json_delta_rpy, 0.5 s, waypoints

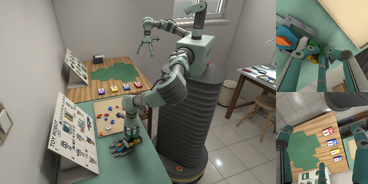R 441 -101 310, 0 0 -100, 0 100 0, 142, tips 0 -82 147, 71 41 147, -71 41 147. L 163 535 38, 1 1 -100, 58 -82 0, 12, tips 0 13 147, 13 -7 146, -12 -7 146. Base. Camera -230 1049 748, 47 -70 -54, -83 -55 -1

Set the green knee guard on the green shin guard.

{"right": {"position": {"x": 0.0, "y": -0.1, "z": 0.0}, "rotation": {"roll": -0.1, "pitch": 0.0, "yaw": 0.0}}, "left": {"position": {"x": 0.2, "y": -0.1, "z": 0.0}, "grip": 0.13, "thumb": {"thumb_x": 0.0, "thumb_y": 4.7, "thumb_z": 0.1}, "index": {"index_x": 1.8, "index_y": -1.2, "index_z": 0.3}, "middle": {"middle_x": -2.2, "middle_y": -2.1, "middle_z": 0.3}}}
